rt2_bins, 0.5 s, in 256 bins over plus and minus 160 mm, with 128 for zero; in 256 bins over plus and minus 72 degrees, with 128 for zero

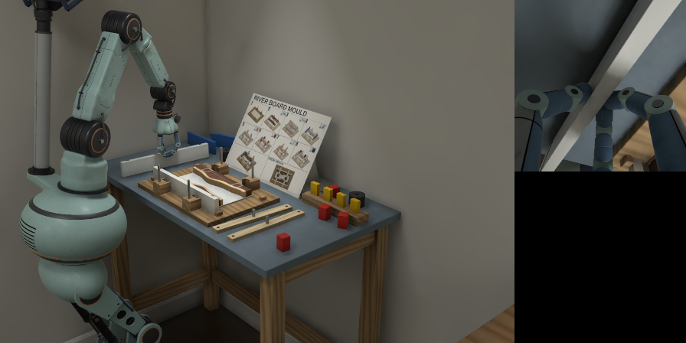R 371 149 56, 0 0 -100, -11 -99 0, 9, tips 0 -18 145, 5 8 141, -6 8 141. Base. Camera -924 -1851 931, 61 70 -37, 75 -66 0

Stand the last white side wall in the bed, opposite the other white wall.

0 134 97 182 129 128 141 236 128 128 128 128 128 128 128 128 128 128 128 128
